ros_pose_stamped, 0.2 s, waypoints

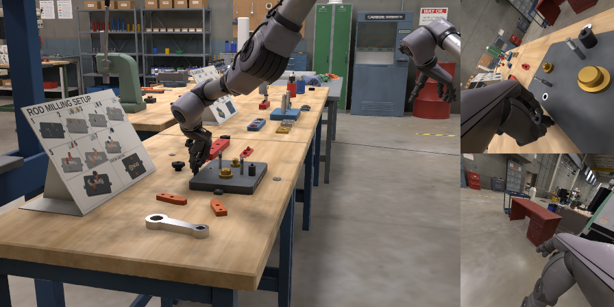R 419 -300 241, 34 -7 -94, -2 -100 7, 96, tips 15 -12 123, 26 105 124, 5 106 125, -16 106 122, -40 102 103. L 524 446 47, 23 22 -95, -69 72 0, 14, tips 15 -32 124, 22 -62 125, 5 -59 125, -11 -40 63, -27 -37 56. Base. Camera -838 726 440, 93 -27 -25, -28 -96 0
right_pose: {position: {x: 0.4192, y: -0.3000, z: 0.2408}, orientation: {x: 0.985, y: -0.002, z: 0.170, w: 0.034}}
right_gripper: {position: 0.0960}
right_thumb: {thumb_x: 0.0151, thumb_y: -0.0121, thumb_z: 0.1231}
right_index: {index_x: 0.0259, index_y: 0.1055, index_z: 0.1244}
right_middle: {middle_x: 0.0050, middle_y: 0.1064, middle_z: 0.1253}
right_ring: {ring_x: -0.0161, ring_y: 0.1062, ring_z: 0.1217}
right_little: {little_x: -0.0397, little_y: 0.1021, little_z: 0.1032}
left_pose: {position: {x: 0.5238, y: 0.4461, z: 0.0469}, orientation: {x: -0.368, y: 0.916, z: 0.059, w: 0.147}}
left_gripper: {position: 0.0137}
left_thumb: {thumb_x: 0.0152, thumb_y: -0.0317, thumb_z: 0.1238}
left_index: {index_x: 0.0218, index_y: -0.0620, index_z: 0.1252}
left_middle: {middle_x: 0.0050, middle_y: -0.0589, middle_z: 0.1254}
left_ring: {ring_x: -0.0114, ring_y: -0.0400, ring_z: 0.0629}
left_little: {little_x: -0.0270, little_y: -0.0373, little_z: 0.0563}
base: {forward: 0.0000, left: 0.0000, turn_left: 0.000}

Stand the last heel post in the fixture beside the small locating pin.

right_pose: {position: {x: 0.4194, y: -0.2997, z: 0.2410}, orientation: {x: 0.985, y: -0.002, z: 0.170, w: 0.034}}
right_thumb: {thumb_x: 0.0150, thumb_y: -0.0120, thumb_z: 0.1231}
right_index: {index_x: 0.0259, index_y: 0.1054, index_z: 0.1244}
right_middle: {middle_x: 0.0050, middle_y: 0.1063, middle_z: 0.1253}
right_ring: {ring_x: -0.0161, ring_y: 0.1062, ring_z: 0.1218}
right_little: {little_x: -0.0397, little_y: 0.1020, little_z: 0.1032}
left_pose: {position: {x: 0.5250, y: 0.4433, z: 0.0622}, orientation: {x: -0.370, y: 0.916, z: 0.059, w: 0.147}}
left_gripper: {position: 0.0000}
left_thumb: {thumb_x: 0.0170, thumb_y: -0.0511, thumb_z: 0.1169}
left_index: {index_x: 0.0208, index_y: -0.0517, index_z: 0.1217}
left_middle: {middle_x: 0.0050, middle_y: -0.0493, middle_z: 0.1209}
left_ring: {ring_x: -0.0114, ring_y: -0.0400, ring_z: 0.0606}
left_little: {little_x: -0.0270, little_y: -0.0374, little_z: 0.0543}
base: {forward: 0.0002, left: 0.0000, turn_left: 0.000}
